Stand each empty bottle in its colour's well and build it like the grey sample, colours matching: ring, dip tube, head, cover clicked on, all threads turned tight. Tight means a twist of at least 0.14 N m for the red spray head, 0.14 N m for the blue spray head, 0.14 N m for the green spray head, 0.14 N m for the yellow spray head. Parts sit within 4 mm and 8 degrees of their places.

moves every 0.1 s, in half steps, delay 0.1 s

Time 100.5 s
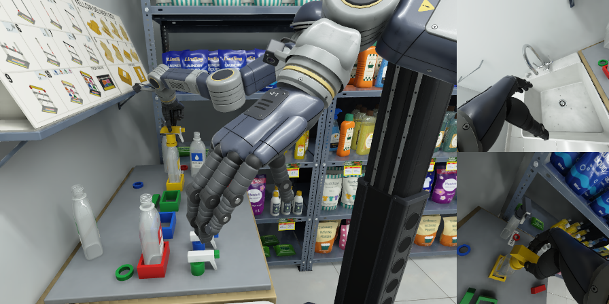C521 R439568495500600499506501600019t516528624i524562625m508562625r490543556l478542551e498521417 L503542311500600500591500541096t515512623i521394624m504394625r487393622l472396602e591516282

R503500499500494500500t503530489i498487496m497484493e501496494
R503504497500482500500t502525491i498490497m497487494e506500487
R503506497502482501500t501522493i498491497m498488495
R505502498502490501500t501519495i498492498m500489496
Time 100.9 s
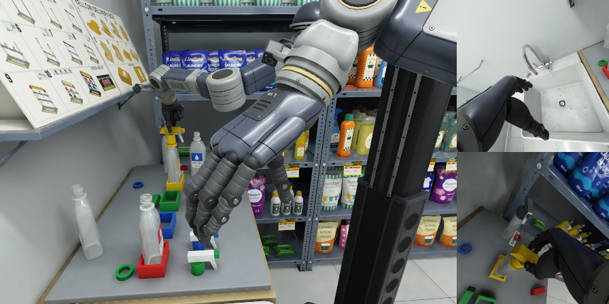C521 R439569495500600499500501600019t516528624i524563625m506562625r490543556l478542551e498521415 L502542311500600500591500541096t515512623i521394624m504394625r487393622l472396602e590516282

Rt501517495m500490496
Rt501516495i499493498m500491496
Rt500515496i499494498
Rt500514496
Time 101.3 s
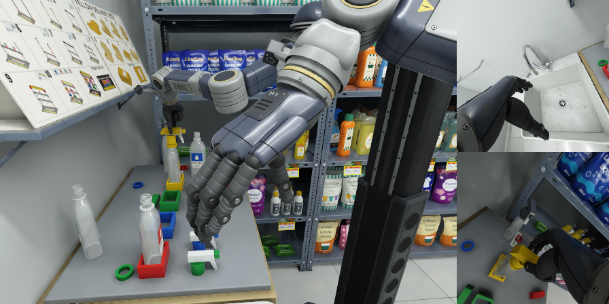C521 R439569494500600500495500600020t516528624i524563625m506562626r490543556l478542551e499522414 L503542311500600500591500541096t515512623i521394624m504394625r487393622l472396602e590516282

Rt500511498i499496499m500494498
Rt500504499i500499500m500498499
R502496501t500499500i500501500m500501500
Rt500498500i500502500m500502500
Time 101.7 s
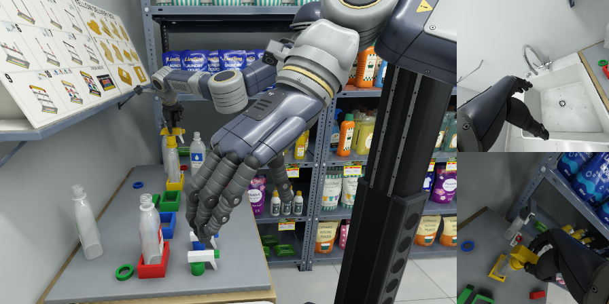C521 R439569494500600500495500600021t515526625i524563625m506562626r490543556l478542551e499522414 L503542311500600500591500541096t515512623i521394624m504394625r487393622l472396602e590516282

Rt500497500i500503500m500503500
Rt500497500i500505500m500504500
Rt500494500i500508500m500510500r500499502l501498504
Rt500496500m500508500r500498506l501499503
